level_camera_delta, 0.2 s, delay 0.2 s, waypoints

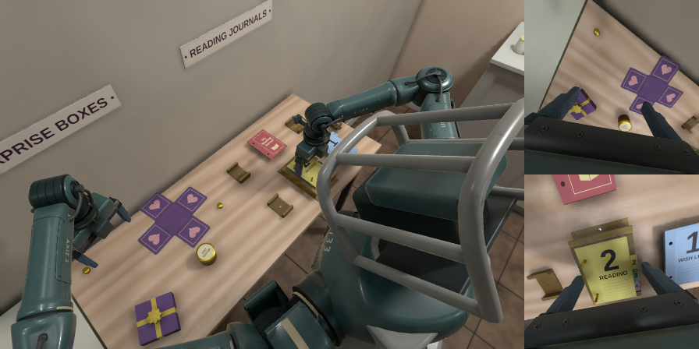R 146 758 570, 1 100 1, 69 -1 73, 102. L -366 637 261, -1 100 1, 39 0 92, 110. Base. Camera 822, -1 82 57, 100 1 0

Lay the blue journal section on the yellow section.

R520470520499501500496 L501500500 B500500500
